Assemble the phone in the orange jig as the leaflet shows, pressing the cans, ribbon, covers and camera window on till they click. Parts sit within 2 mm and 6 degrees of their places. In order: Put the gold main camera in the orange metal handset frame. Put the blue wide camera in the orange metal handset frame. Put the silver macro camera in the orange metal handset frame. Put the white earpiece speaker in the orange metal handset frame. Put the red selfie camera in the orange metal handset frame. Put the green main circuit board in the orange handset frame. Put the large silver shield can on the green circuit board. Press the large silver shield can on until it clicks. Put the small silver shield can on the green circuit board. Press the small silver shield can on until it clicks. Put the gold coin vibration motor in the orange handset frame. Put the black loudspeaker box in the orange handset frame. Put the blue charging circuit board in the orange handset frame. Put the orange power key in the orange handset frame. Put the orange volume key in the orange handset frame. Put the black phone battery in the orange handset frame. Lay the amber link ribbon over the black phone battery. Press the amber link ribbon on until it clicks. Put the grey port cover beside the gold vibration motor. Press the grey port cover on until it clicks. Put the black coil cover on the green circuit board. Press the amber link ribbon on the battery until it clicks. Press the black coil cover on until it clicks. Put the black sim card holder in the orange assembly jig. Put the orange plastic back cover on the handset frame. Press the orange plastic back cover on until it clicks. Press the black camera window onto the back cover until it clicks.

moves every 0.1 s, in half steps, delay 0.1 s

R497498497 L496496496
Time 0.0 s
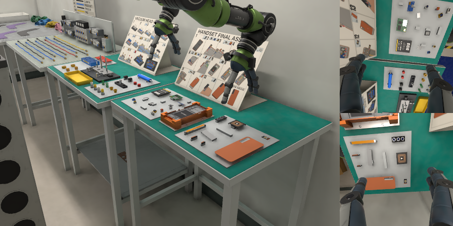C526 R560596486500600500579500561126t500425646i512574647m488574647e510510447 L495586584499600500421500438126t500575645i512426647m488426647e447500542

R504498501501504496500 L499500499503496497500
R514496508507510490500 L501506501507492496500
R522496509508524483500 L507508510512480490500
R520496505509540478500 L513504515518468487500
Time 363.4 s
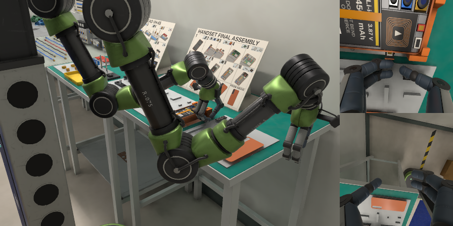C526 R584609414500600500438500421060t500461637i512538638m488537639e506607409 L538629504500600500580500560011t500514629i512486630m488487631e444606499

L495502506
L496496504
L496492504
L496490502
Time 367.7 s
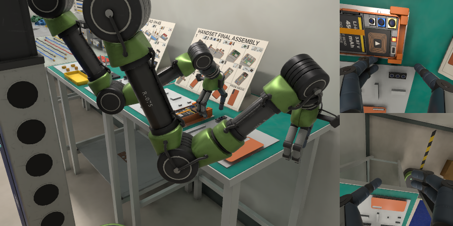C526 R584609414500600500438500421060t500461637i512538638m488537639e506607409 L542623513500600500580500560078t500548645i512453647m488453646e449604502

L505492488
L506482481
L501472474
L497466473
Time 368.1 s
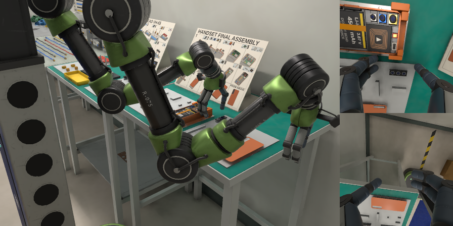C526 R584609415500600500438500421060t500461637i512538638m488537639e506607409 L543622511500600500580500560078t500548645i512453647m488453646e450603501

L491468474
L492476482
hold
hold
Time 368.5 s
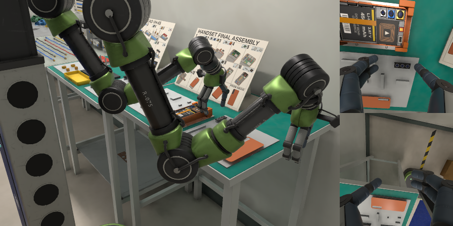C526 R584609414500600500438500421060t500461637i512538638m488537639e506607409 L542617508500600500580500560078t500548645i512453647m488453646e451602500

hold
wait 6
R497496500 L497496500
R497490500e503492500 L497490500e500492500
R497478500e503480500 L497480500e500480500
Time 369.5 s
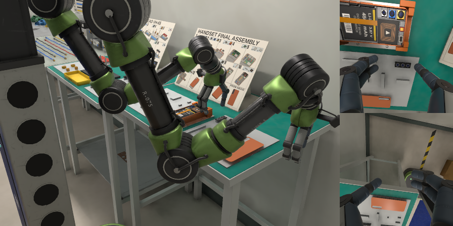C526 R584609414500600500438500421060t500461637i512538638m488537639e506607409 L542617507500600500580500560078t500548645i512453647m488453646e452602499

R497466500e500466500 L497466500e500466500
R497454500e500454500 L497454500e500454500
R497442500e503446500 L497442500e503446500
R497432500e508442500 L497432500e506442500
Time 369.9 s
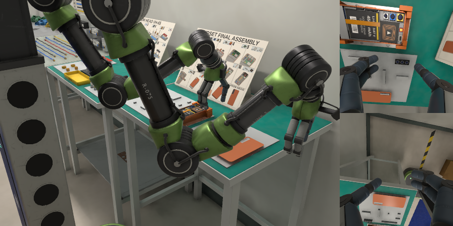C526 R584603414500600500438500421060t500461637i512538638m488537639e506603409 L542611507500600500580500560078t500548645i512453647m488453646e452598499

R497432500e508442500 L497432500e506442500
R497438500e506444500 L497438500e503444500
R497442500e503446500 L497444500e501446501
R497446500e500446500 L497448500e500448500
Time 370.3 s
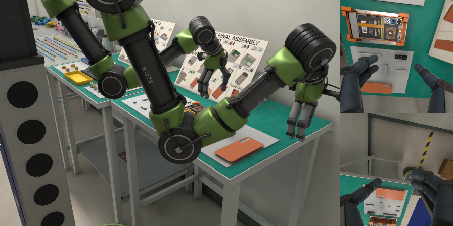C526 R584592414500600500438500421060t500461637i512538638m488538639e507593409 L542600507500600500580500560078t500548645i512453647m488453646e452588499

R496446502e500446500 L497446500e500446500
R496444502e501446501 L497444500e500446500
R497446500e500446500 L497446500e500446500
R497444500e503446500 L497446500e500446500
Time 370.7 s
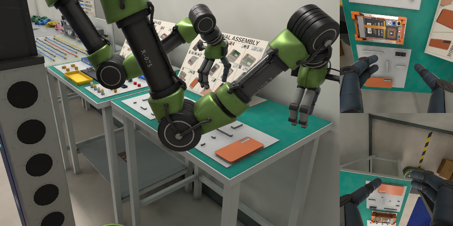C526 R583583414500600500438500421060t500461637i512538638m488537639e507584409 L542591507500600500580500560078t500548645i512453647m488453646e452579499

R497448500e500446500 L497448500e500446500
R497446500e500446500 L497446500e500446500
R497446500e500446500 L497446500e500446500
R497444500e503446500 L496446502e500446500
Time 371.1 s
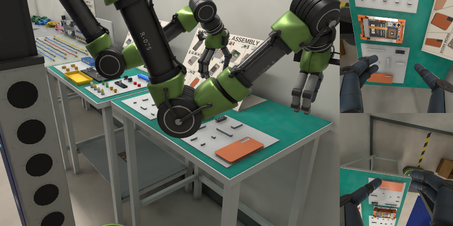C526 R584574414500600500438500421060t500461637i512538638m488537639e507575409 L542582507500600500580500560078t500548645i512453647m488453646e452570499

R497444500e503446500 L496444502e501446501
R497446500e501446501 L499446501e500446500
R497444500e501446501 L499444501e501446501
R496446502e500446500 L497446500e500446500
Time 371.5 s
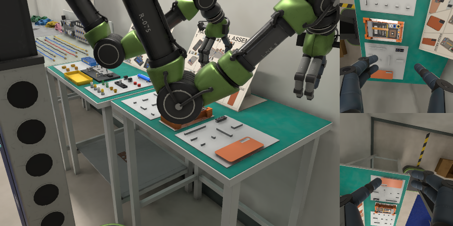C526 R584566414500600500438500421060t500461637i512538638m488538639e507566409 L542574507500600500580500560078t500548645i512453647m488453646e452561499

R496444502e501446501 L497446500e500446500
R496450502e499446501 L497450500e497448500
R497458500e494450500 L497458500e494450500
R497470500e494462500 L497470500e497462500
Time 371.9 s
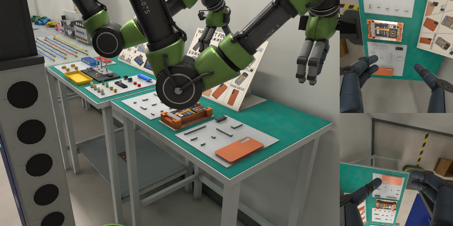C526 R584557414500600500438500421060t500461637i512538638m488538639e507557409 L542565507500600500580500560078t500548645i512453647m488453646e452552499

hold
hold
hold
hold
R492510509500492500500 L493500505500492500500
